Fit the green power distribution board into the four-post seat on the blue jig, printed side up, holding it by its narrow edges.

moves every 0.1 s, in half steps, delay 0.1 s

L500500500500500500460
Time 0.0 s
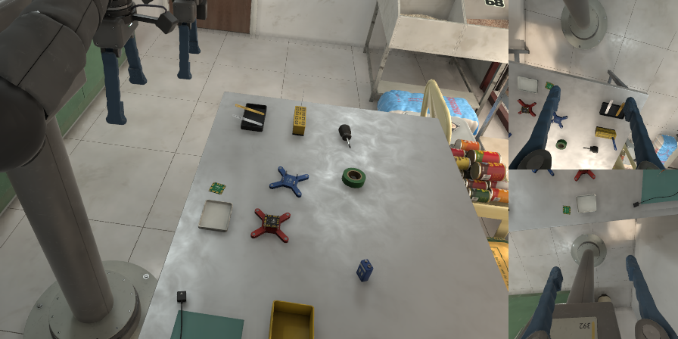C542 R446606410500600500495500400124e438562330 L466623484500600500505500600124e454576565

L506506487500492502460
L515514465501480504460
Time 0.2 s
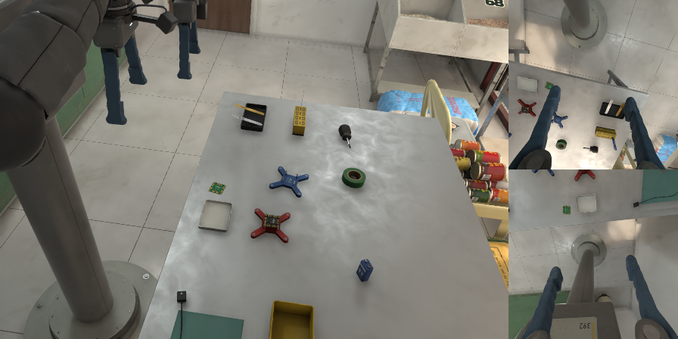C542 R446606411500600500495500400124e438562330 L466623483500600500505500600124e454576565

L527528436501464506500
L538540410499450508460
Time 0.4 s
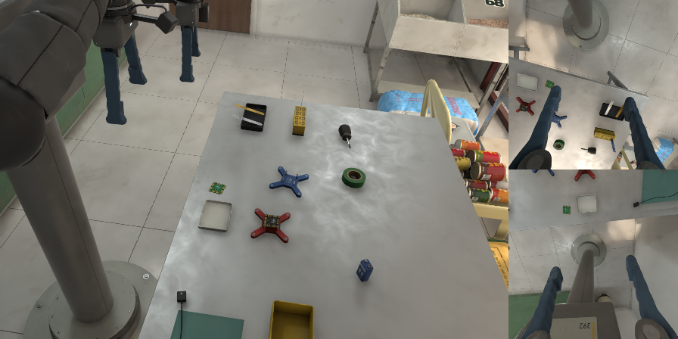C542 R446606411500600500495500400124e438562330 L467625480499600500498500600113e456576563

L544552395497440508460
L549558388497436508460
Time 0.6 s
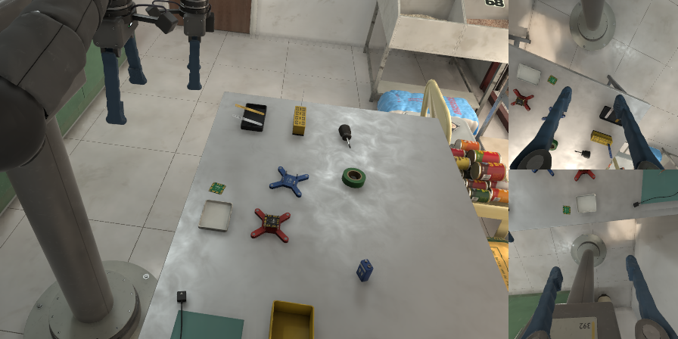C542 R446606411500600500495500400124e438562330 L470628472496600500483499599084e461578556

L548564386495434509500
L547570388493434509500
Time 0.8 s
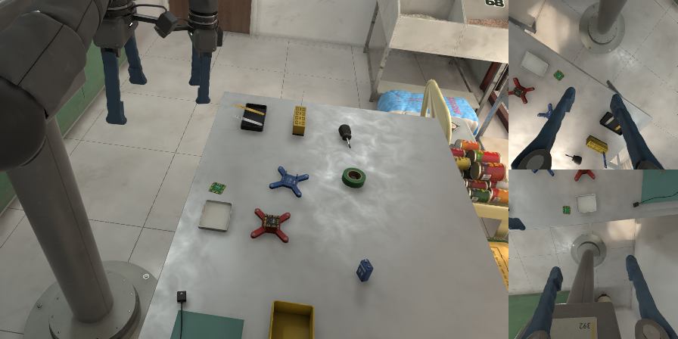C542 R446606411500600500495500400124e438562330 L475633463493600499465499593058e467581548

L545578393493432507500e537582420
L544586399493432507500
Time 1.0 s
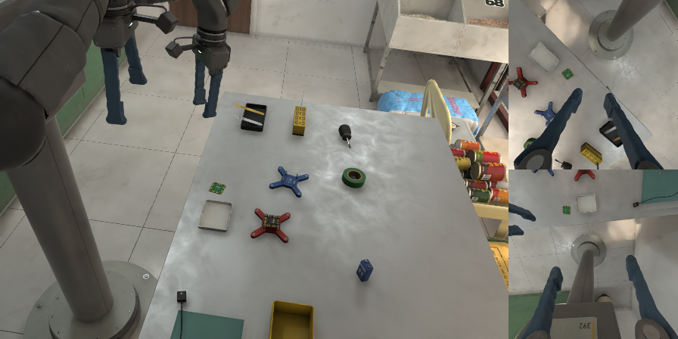C542 R446606410500600500495500400124e438562330 L479639453491599496447499585044e472586540

L539596408491432505500
L537606418491432505500
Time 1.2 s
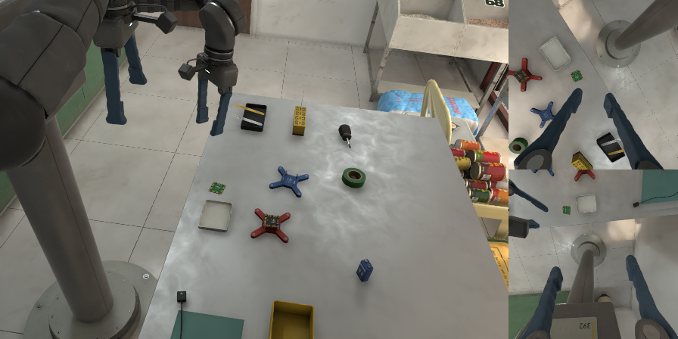C542 R446606410500600500495500400124e438562330 L483649443490599491428499569044e475597530

L529608435490436503500
L521604452490444501500
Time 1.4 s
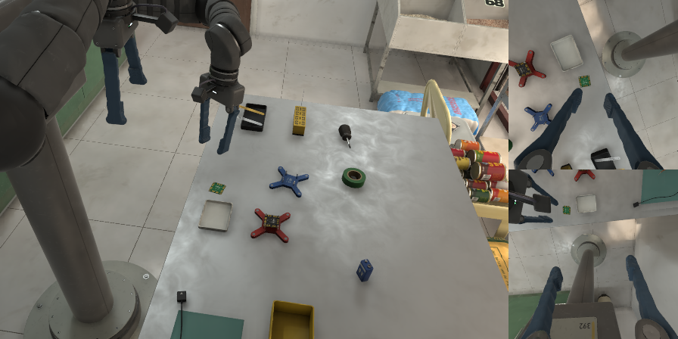C542 R446606411500600500495500400124e438562330 L485656438490599488418498558044e475601528

L514588470492454501500e481586497
L508570485492464499500
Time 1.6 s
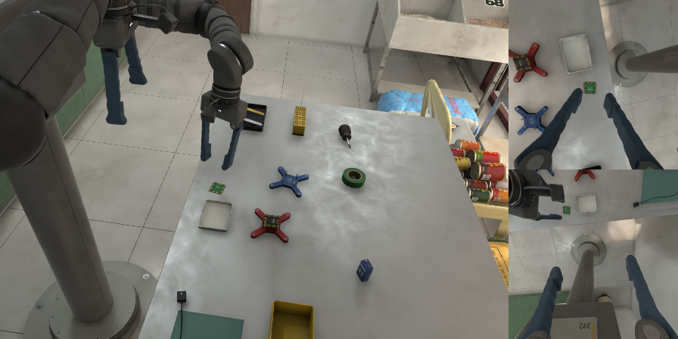C542 R446606410500600500495500400124e438562330 L487664434491598484410499544044e475609526

L505548493494476499500
hold
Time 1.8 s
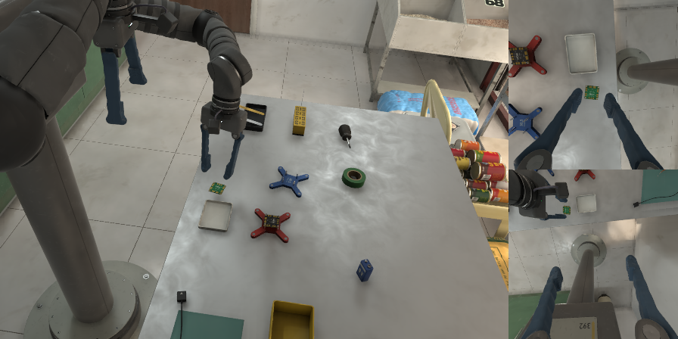C542 R446606410500600500495500400124e438562330 L487670433492598481406499535044e473616525

L500510500
hold
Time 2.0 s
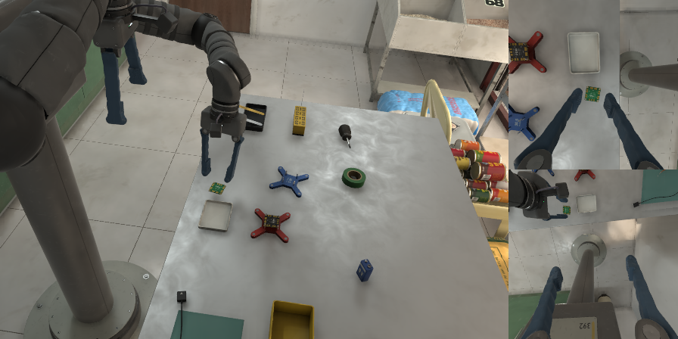C542 R446606411500600500495500400124e438562330 L487672433493598480405500532044e472619526

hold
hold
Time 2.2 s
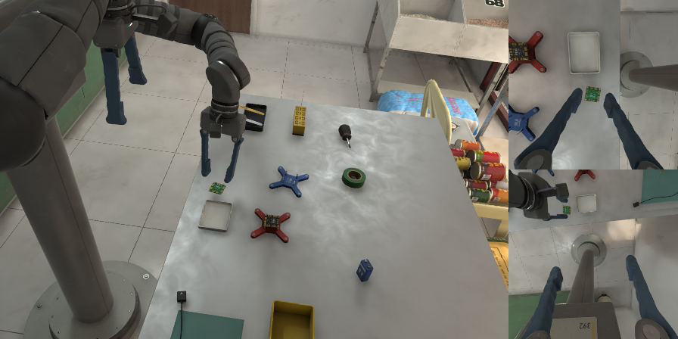C542 R446606410500600500495500400124e438562330 L487672433494598480405500531044e472619527

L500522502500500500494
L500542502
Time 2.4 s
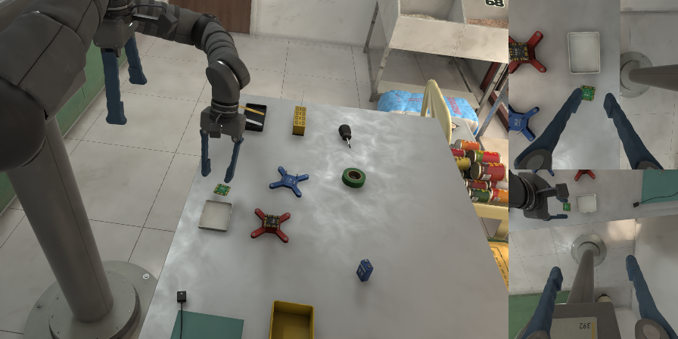C542 R446606410500600500495500400124e438562330 L487672433494598480405500531044e472619527

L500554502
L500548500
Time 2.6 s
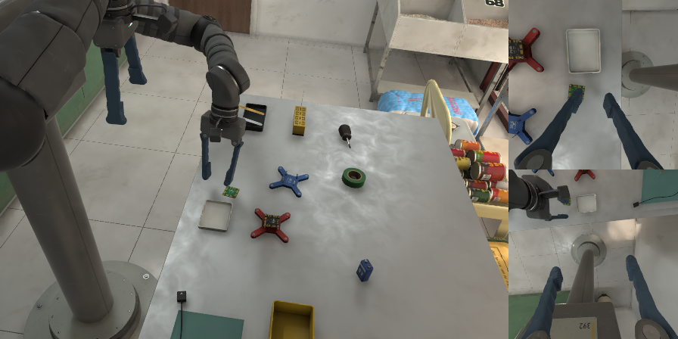C542 R446606410500600500495500400124e438562330 L487676433494598480405500531038e472621527

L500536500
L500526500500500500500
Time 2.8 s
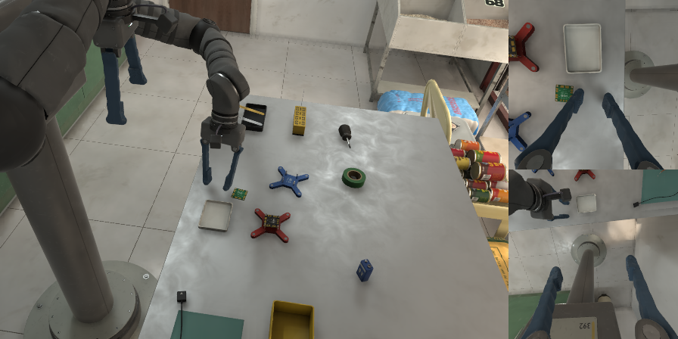C542 R446606410500600500495500400124e438562330 L487680433493598480405500531038e471623527

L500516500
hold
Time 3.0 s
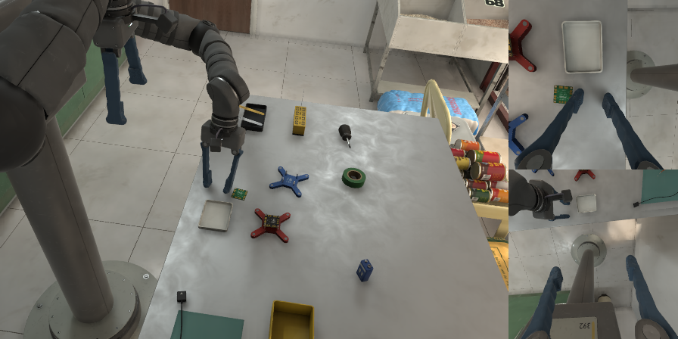C542 R446606411500600500495500400124e438562330 L487682433493598480405500531038e470624527

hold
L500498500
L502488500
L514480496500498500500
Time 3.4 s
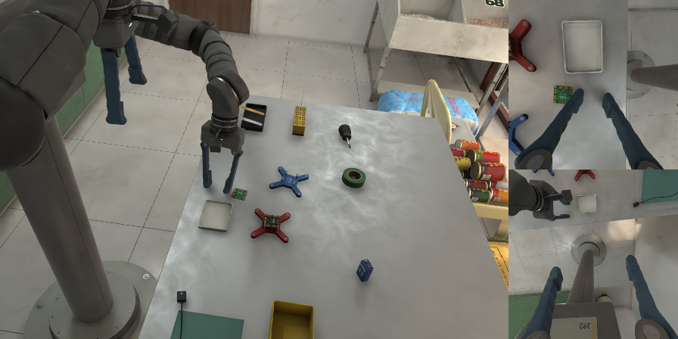C542 R446606410500600500495500400124e438562330 L487682433494598480405500531038e470624527

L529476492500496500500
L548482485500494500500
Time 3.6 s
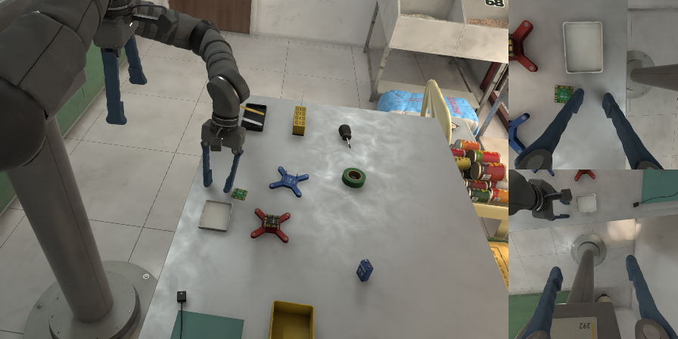C542 R446606410500600500495500400124e438562330 L488681433494598480405500531038e471623527

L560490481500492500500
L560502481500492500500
